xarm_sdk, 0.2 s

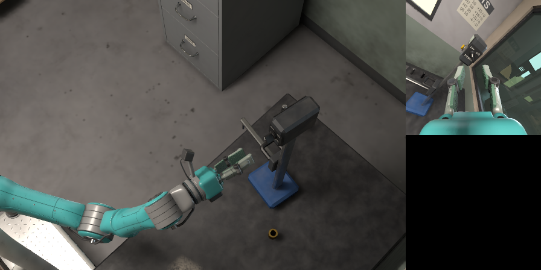R 887 -593 548, 99 -16 0, -11 -70 70, 38. Camera 504 -908 1841, 25 31 -92, 72 -69 -3
arm.set_servo_cartesian([886.7, -592.6, 548.0, 90.1, -45.3, 80.6])
arm.set_gripper_position(333)

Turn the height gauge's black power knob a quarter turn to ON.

arm.set_servo_cartesian([887.2, -592.0, 547.7, 90.0, -45.0, 80.3])
